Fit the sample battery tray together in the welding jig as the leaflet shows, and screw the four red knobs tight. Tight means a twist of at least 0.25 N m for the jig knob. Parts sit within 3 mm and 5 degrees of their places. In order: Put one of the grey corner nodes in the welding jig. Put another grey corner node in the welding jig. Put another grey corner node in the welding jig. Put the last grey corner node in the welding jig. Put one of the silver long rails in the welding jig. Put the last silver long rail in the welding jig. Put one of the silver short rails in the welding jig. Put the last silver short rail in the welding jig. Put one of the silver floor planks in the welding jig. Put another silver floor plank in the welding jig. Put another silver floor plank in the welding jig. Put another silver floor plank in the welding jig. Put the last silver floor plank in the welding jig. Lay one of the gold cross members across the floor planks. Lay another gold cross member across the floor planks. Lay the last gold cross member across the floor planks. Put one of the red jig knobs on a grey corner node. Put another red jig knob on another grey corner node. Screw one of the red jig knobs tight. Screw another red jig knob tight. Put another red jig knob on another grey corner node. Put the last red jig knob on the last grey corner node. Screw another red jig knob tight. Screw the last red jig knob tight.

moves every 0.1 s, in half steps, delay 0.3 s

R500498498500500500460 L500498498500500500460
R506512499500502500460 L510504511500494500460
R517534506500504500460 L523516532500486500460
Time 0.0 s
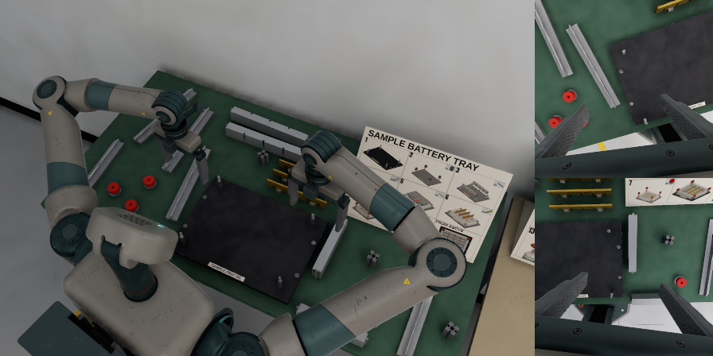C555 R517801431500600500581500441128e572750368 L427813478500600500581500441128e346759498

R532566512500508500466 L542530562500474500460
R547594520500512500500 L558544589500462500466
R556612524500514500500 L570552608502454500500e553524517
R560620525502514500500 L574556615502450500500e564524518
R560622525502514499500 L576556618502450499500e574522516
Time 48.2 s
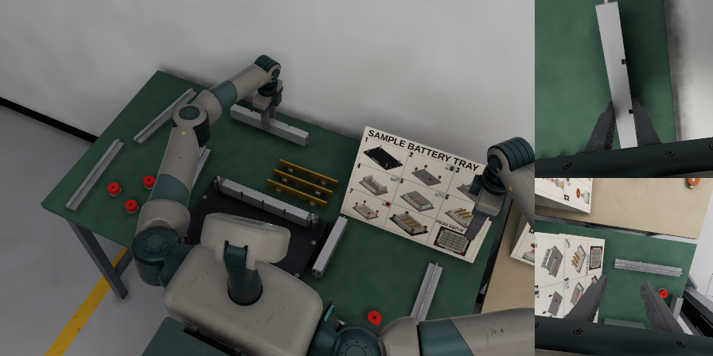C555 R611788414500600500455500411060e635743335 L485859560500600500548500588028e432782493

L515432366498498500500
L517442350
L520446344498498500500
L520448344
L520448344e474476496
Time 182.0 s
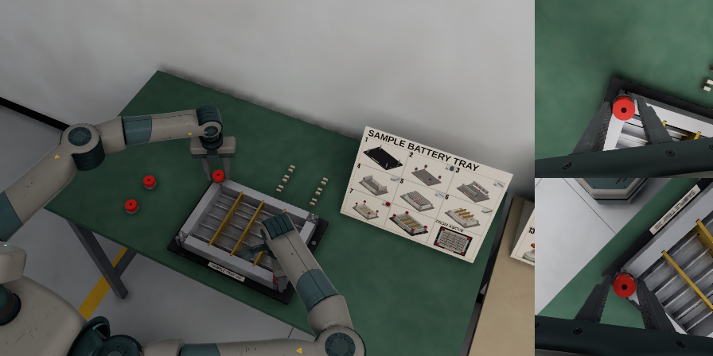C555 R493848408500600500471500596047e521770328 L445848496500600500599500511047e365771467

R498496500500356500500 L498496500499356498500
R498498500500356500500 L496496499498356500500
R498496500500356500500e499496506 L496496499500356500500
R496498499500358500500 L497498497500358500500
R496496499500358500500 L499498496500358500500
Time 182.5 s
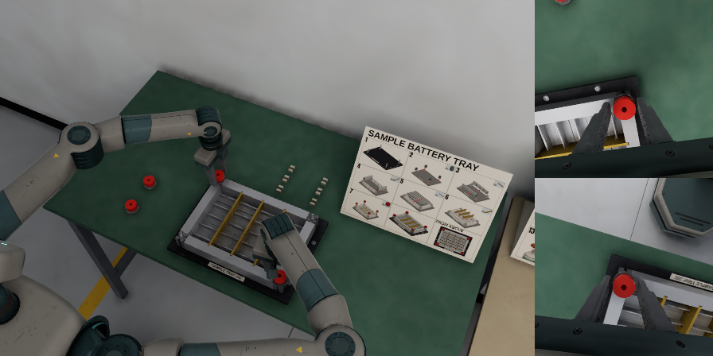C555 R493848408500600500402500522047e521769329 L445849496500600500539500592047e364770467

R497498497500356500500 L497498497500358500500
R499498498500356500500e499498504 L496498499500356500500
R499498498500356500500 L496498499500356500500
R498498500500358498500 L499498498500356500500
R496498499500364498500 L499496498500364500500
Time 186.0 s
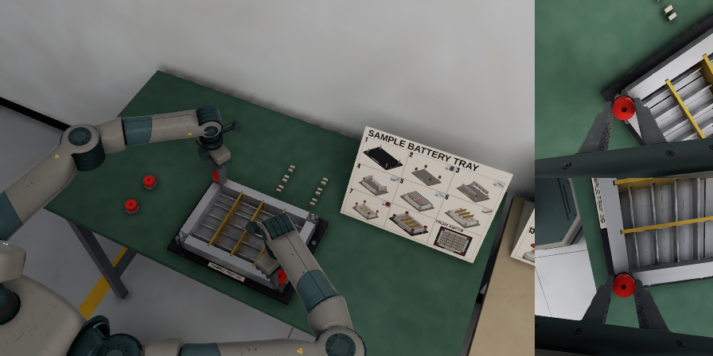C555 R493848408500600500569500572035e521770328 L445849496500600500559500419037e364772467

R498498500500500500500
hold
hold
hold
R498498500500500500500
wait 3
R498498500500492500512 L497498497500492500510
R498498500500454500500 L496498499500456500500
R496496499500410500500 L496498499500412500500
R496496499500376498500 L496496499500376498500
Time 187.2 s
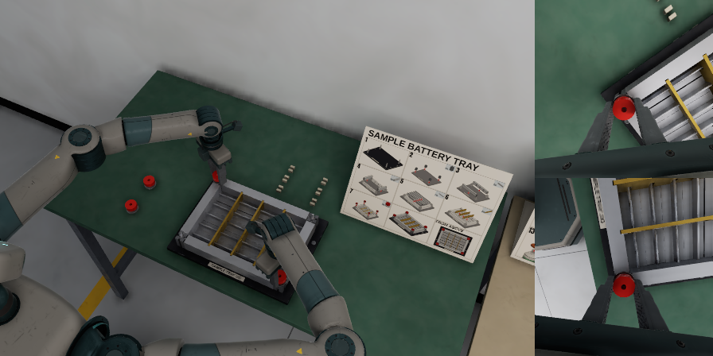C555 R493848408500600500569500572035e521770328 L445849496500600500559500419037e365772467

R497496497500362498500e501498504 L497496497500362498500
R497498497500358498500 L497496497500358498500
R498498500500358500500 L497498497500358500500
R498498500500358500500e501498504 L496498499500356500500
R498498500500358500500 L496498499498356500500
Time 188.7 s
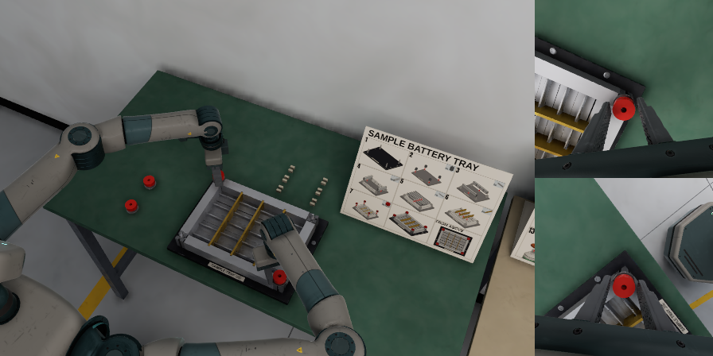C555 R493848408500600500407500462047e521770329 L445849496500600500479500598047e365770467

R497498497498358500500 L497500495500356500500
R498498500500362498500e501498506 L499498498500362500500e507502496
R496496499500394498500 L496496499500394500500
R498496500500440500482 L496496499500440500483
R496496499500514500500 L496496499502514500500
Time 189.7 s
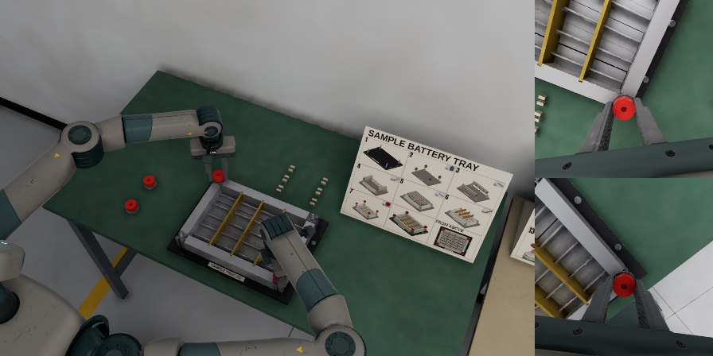C555 R492848408500600500517500401036e521769328 L445849496500600500400500501036e365769467

R499498498500644500500 L494498499500646500500
R499498498500644500500e501502502 L496498499500646500500
R499498498500646500500 L496498499502644500500
R499498498500646500500 L496498499502644500500
R499498498500646500500e501502502 L496498499502644500500
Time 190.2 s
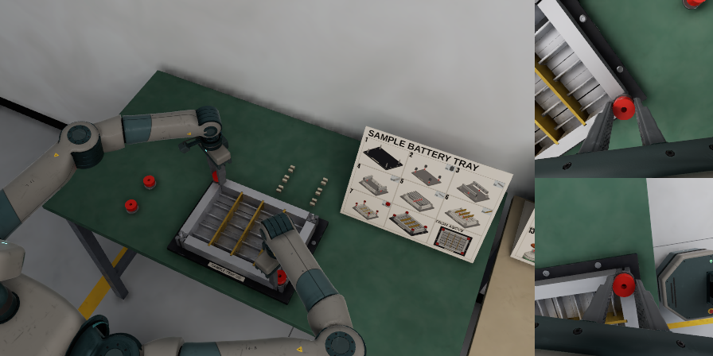C555 R492848408500600500423500436036e521770329 L445849496500600500451500587036e364770467

R499498498500646500500 L496498499502646500500
R497498497500646500500 L496498499502646500500
R497498497502644500500e502502500 L496498499502646500500
R497498497502644500500 L496498499500644500500
R497498497500644500500 L496498499500644500500
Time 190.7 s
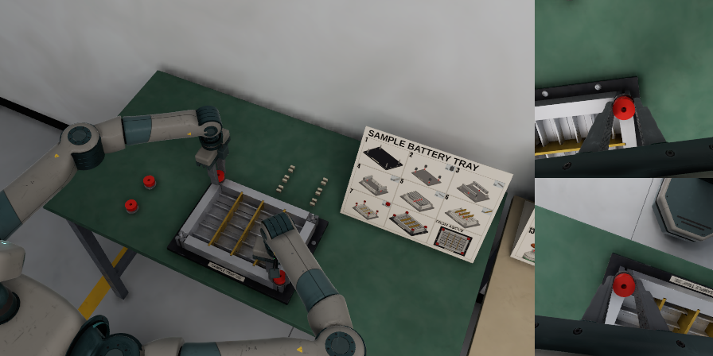C555 R493848408500600500407500537036e521770329 L445849496500600500553500585036e365771467

R497498497500646500500e501502502 L496498499500644500500
R497498497500646500500 L496498499500646500500
R497498497500646500500 L496498499500646500500
R497498497502640500500e501500502 L497498497500640500500
R497498497502602500500 L497498497500602500500
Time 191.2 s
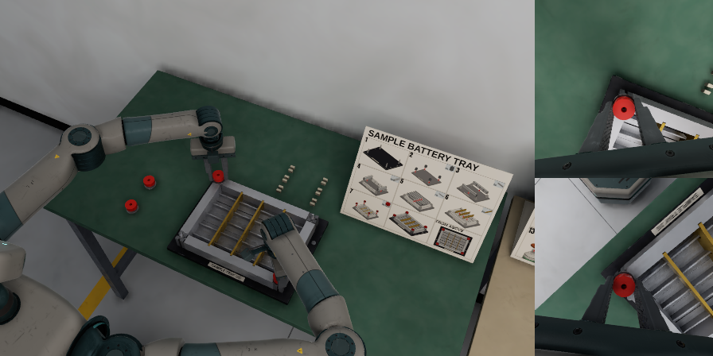C555 R493848408500600500488500599036e521771329 L445849496500600500600500495036e364772467

R496498499500556500500 L496498499500556500500
hold
hold
hold
R496498499500452500511 L496498499500454500511
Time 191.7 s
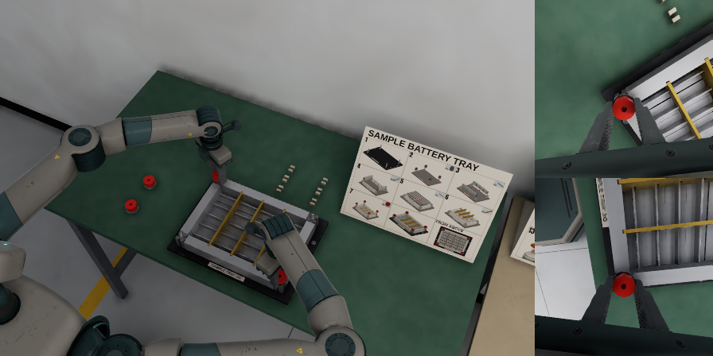C555 R493849408500600500568500574036e521770329 L445849496500600500561500421036e365773467

R496498499500406500500 L496498499500406500500
R498498500500368500500 L496498499500368500500
R498498500500360500500e502498500 L497498497500358500500
R498498500500358500500 L497498497500358500500
R498498500500358500500 L497498497500358498500
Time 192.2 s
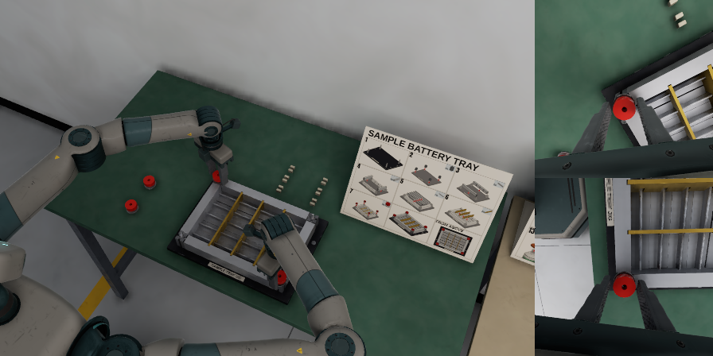C555 R493849408500600500552500586047e521771329 L445849496500600500575500434047e365773467

R498496500500356500500e501498502 L497498497500358498500
R498496500500356500500 L496498499500356498500
R496496499500356500500 L496496499500356500500
R496498499502358500500e501498502 L496496499500356500500
R496498499502358500500 L497496497500358500500
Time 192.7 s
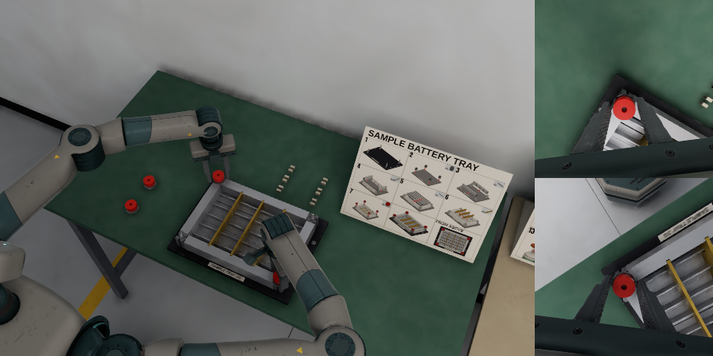C555 R493849408500600500452500588047e521771329 L445849496500600500595500532047e364772467

R498498500500358500500 L497498497500358498500
R498498500500356498500e502504507 L497498497500358498500e507494496
R496498499500356498500e501498506 L497498497500356498500
R496498499500356500500 L496498499500356500500
R496496499500358500500 L499498498500356500500
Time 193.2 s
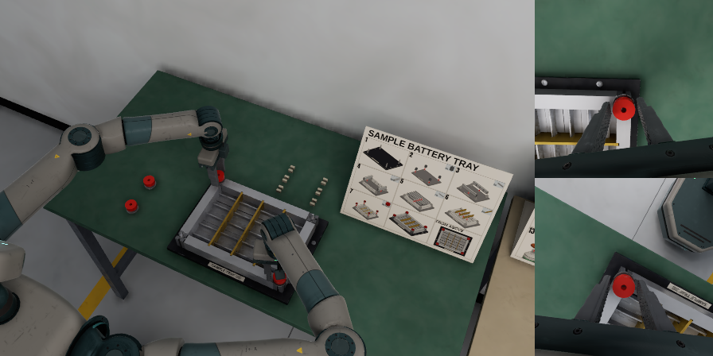C555 R493849408500600500400500502047e521770328 L445849496500600500519500598047e365771467

R499498498498358500500e499498506 L499498498500358500500e514504493
R498498500500358500500 L499498498500358498500
R498496500500356500500 L497498497500358498500
R496496499500364500500e500498502 L496496499500364498500
R497496497500398498500 L497496497500398500500
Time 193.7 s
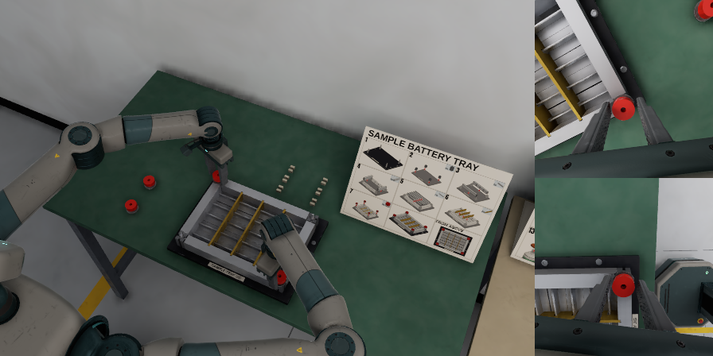C555 R492849408500600500449500414047e521770329 L445849496500600500424500565047e365770467

R499498498500446498482 L497498497500446500483
R498498500500522500500 L497498497500522500500
R498498500500584500500 L496498499500584500500
R498498500500628500500e499498506 L496498499500626500500
R498498500500642500500 L496498499500642500500
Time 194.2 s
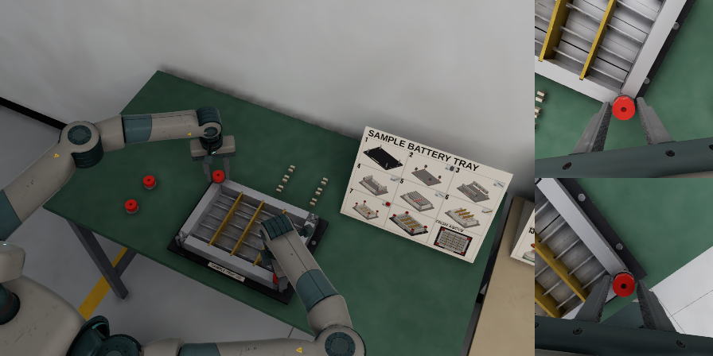C555 R492848408500600501532501405047e521769328 L445849496500600500401500485038e365769467

R499498498500644502500 L496498499500644500492
R499498498500644500490 L496498499500646500500
R499498498500646500500 L496498499500644500500
R499498498500646500500e501504504 L496498499500646500500
R499498498500646500500 L496498499502644500500
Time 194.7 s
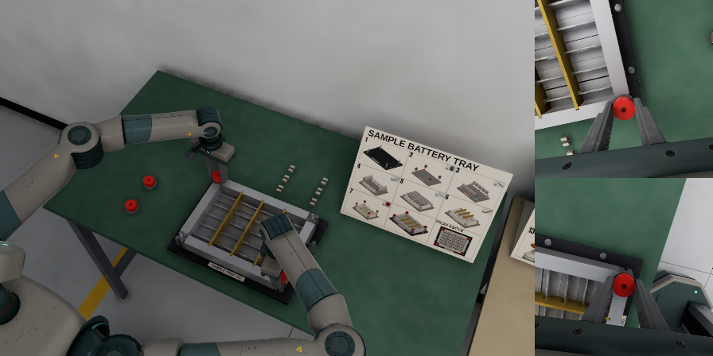C555 R492849408500600500454501411037e521769329 L445849496500600500421500561036e365770467

R499498498500644500500e501500504 L496498499502646500500
R499498498502644500500 L496498499502644500500
R497498497502646500500e501502502 L496498499502646500500
R497498497502646500500 L496498499502646500500
R497498497502646500500 L496498499502646500500
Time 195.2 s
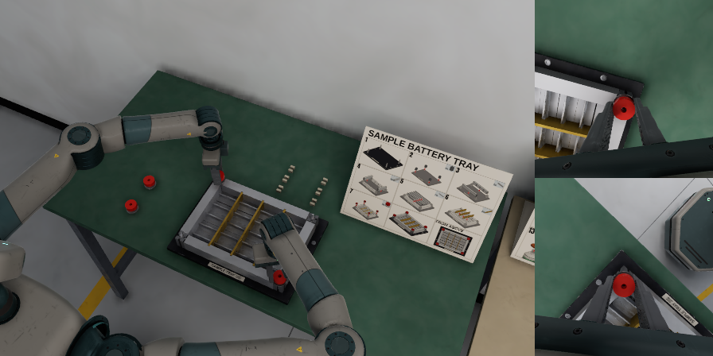C555 R493849408501600500400501497037e521770329 L445849496500600500515500599036e364771467

R497498497502644500500e501500502 L496498499502644500500
R497498497502644500500 L496498499502644500500
R497498497502644500500 L497498497500644500500
R497498497502646500500 L497498497500646500500
R497498497502646500500e502500500 L497498497500646500500
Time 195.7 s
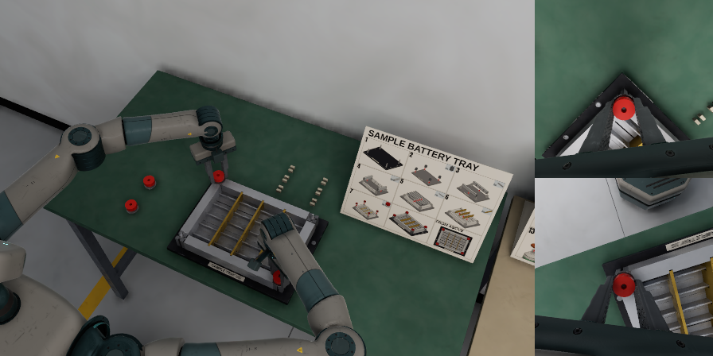C555 R493849408501600500450501586037e521771329 L445849496500600500594500534036e365772467

R497498497502638500500 L497498497500638500500
R497498497502598500500 L497498497500598500500
hold
R496498499
hold
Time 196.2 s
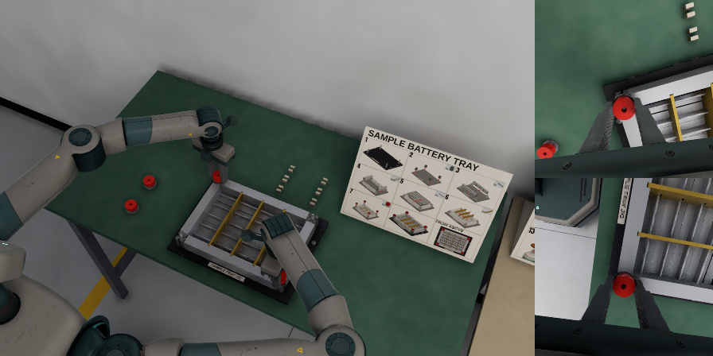C555 R493849408500600499551500586037e521770329 L445849496500600500576500435036e365773467

hold
R496498499500454498510 L496498499500454500511
R496498499500406498500 L496498499500408500500
R496498499502368499500e501498502 L496498499500370498500
R498498500500358500500 L496498499500360498500
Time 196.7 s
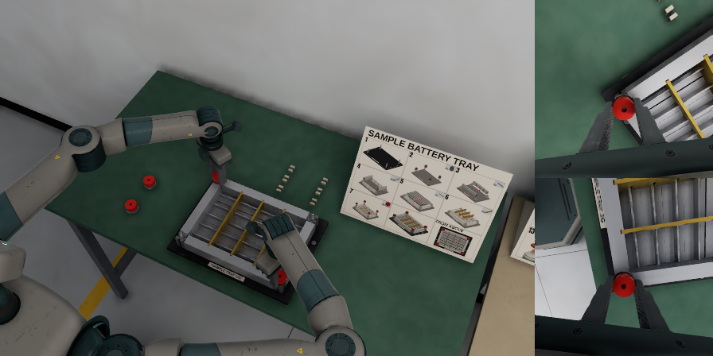C555 R493849408500600500569500573037e521771329 L445849496500600500559500420036e365773467

R498498500500358500500 L496498499500356498500
R498498501500358500500 L496498499500356500500
R498498501500358500500e501498504 L496498499500356500500
R498498500500356500500 L497496497500358500500
R498496500500356500500 L497496497500358498500
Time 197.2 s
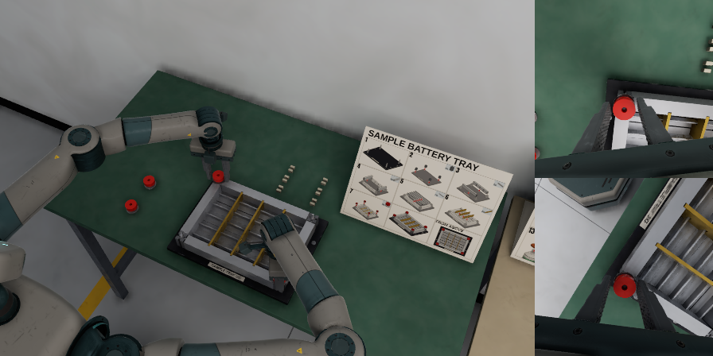C555 R493849408500600500492500600047e521770329 L445849496500600500599500490047e364773467

R496496499500356500500 L497498497500358498500
R496496499500358500500e501498502 L496498499500356498500
R496498499500358500500 L497498497500356500500
R496498499500358500500 L497496497500356500500
R498498500500356500500e501496502 L497498497500358500500e508492494
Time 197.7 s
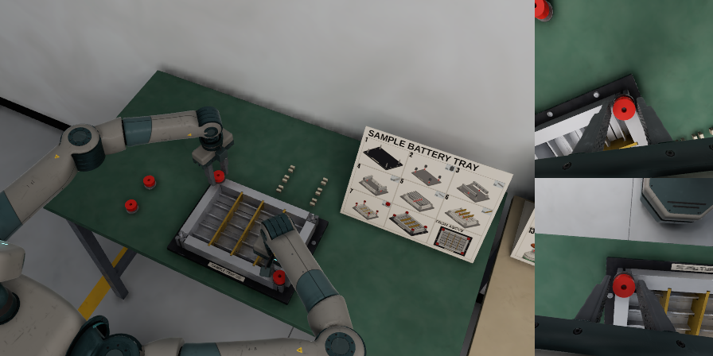C555 R493849408500600500409500542047e521770329 L445849496500600500558500582047e364772467

R498498500500356500500 L497498497500358498500
R498498500500356500500 L497498497500358498500
R497498497500358500500 L497498497500356498500
R497498497500358500500e500496502 L498496500500356500500e509502496
R497498497500358500500 L498498500500356500500
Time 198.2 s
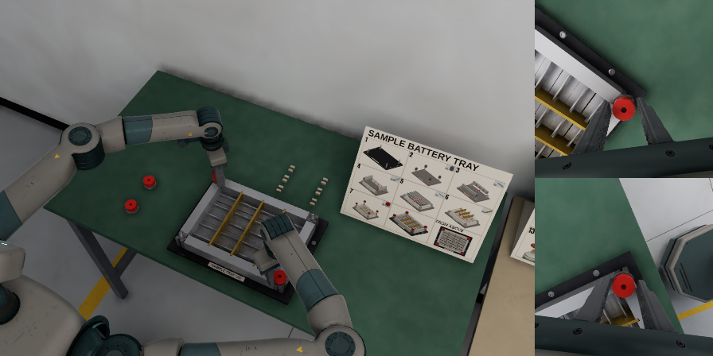C555 R493849408500600500419500442047e521770329 L445849496500600500457500590047e365770467

R498496500500364498500 L499496498500364500500
R498496500500398498500 L497498497500400500500
R498498500500446498483 L497498497500448500483
R499498498500522500500 L496498499500522500500
R498498500500584500500e499496506 L496498499500584500500
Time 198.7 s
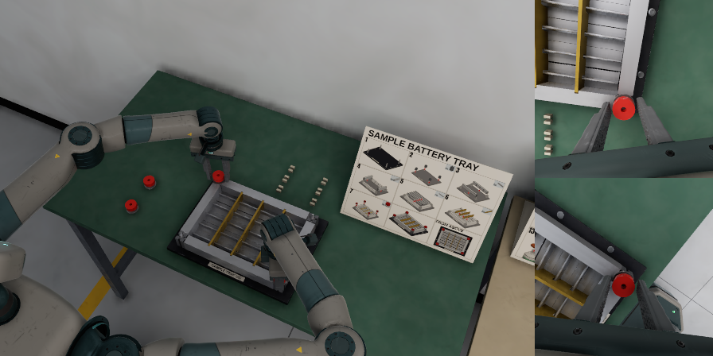C555 R492849408500600500509500400047e521769329 L445849496500600500400500508047e365769467

R498498500500626500500 L496498499500626500500
R498498500500642500494 L496498499500642500500
R498498500500646500500 L496498499500644500490
R499498498500646500500 L496498499500644500500
R499498498500644500500e500500502 L496498499500644500500
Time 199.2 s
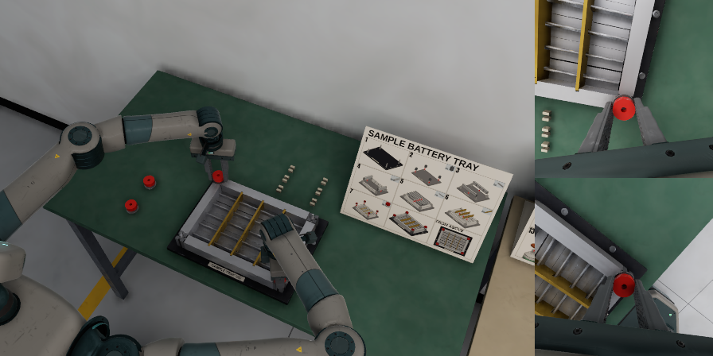C555 R492849408500600500495500400035e521769329 L445849496500600500403500523037e365770467

R499498498502644500500 L496498499500646500500
R499498498502644500500 L496498499500646500500
R497498497502646500500 L496498499500646500500
R497498497502646500500e501504502 L496498499500644500500
R497498497502646500500 L496498499500644500500
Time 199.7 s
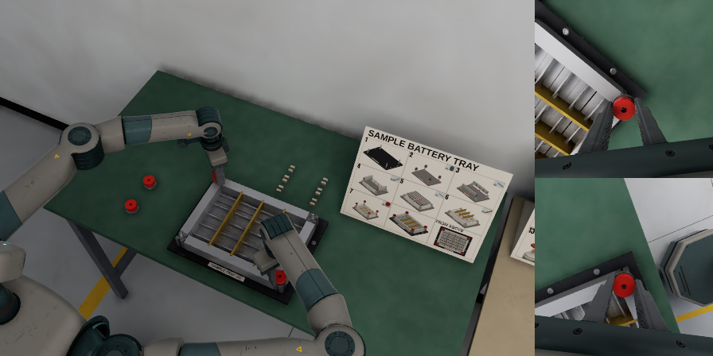C555 R493849408501600500410501456035e521770329 L445849496500600500473500596037e365771467

R497498497502644500500 L496498499500644500500
R497498497502644500500e501500502 L496498499502646500500
R497498497502644500500 L496498499502646500500
R497498497502646500500 L496498499502644500500
R497498497502646500500 L496498499502644500500
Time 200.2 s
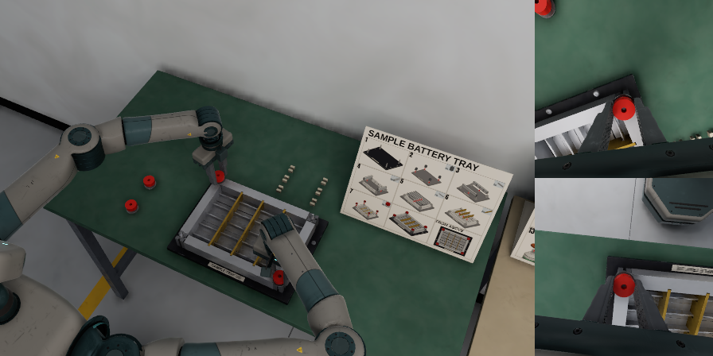C555 R493849408501600500418501558035e521771329 L445849496500600500571500570037e364772467

R497498497502646500500e502500500 L497498497502644500500
R497498497502644500500 L497498497502646500500
R497498497502636500500 L497498497500638500500
R497498497502598500500 L497498497500598500500
L497498497500552500500
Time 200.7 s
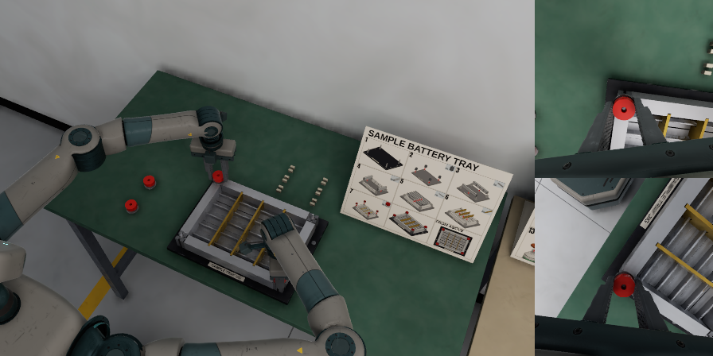C555 R493849408500600500511500599035e521771329 L445849496500600500596500472037e365773467

hold
hold
hold
R496498499500454500512 L496498499500454500510
R496498499500406500500e501498504 L496498499500406500500
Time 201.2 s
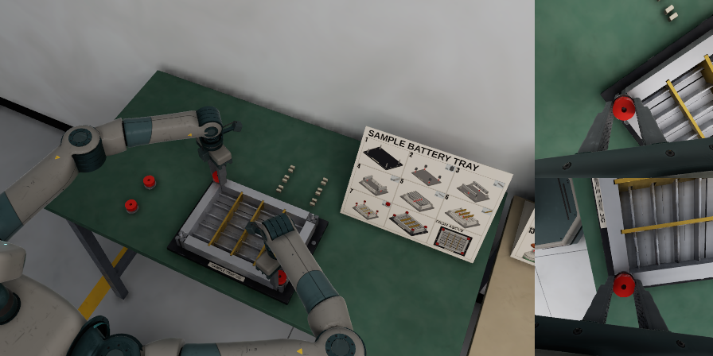C555 R493849408500600500569500573035e521771328 L445849496500600500559500419037e365773467

R496498499500368498500 L496498499500368500500
R498498500500358498500 L496498499500358500500
R498498501500358500500e501498506 L496498499500358498500
R498496501500358500500 L496496499500358498500
R498496501500358500500 L496496499500358498500
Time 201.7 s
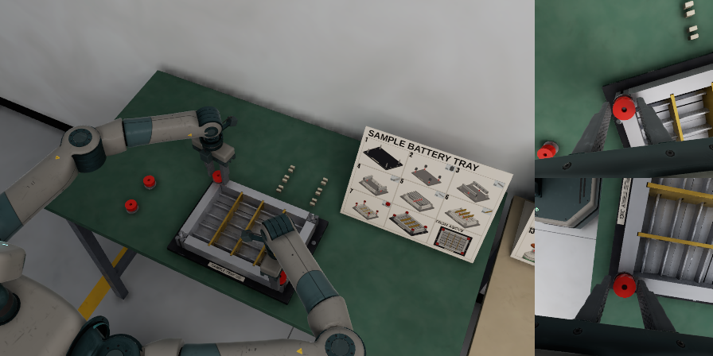C555 R493849408500600500534500594047e521771328 L445849496500600500587500450047e365773467

R496496499500358500500e501498502 L497498497500358500500
R497498497500358500500 L497498497500358500500
R496498499500356500500 L497498497500358500500
R498498500500356500500e501496502 L497496497500356498500e507492498
R498498500500356500500 L497496497500356498500
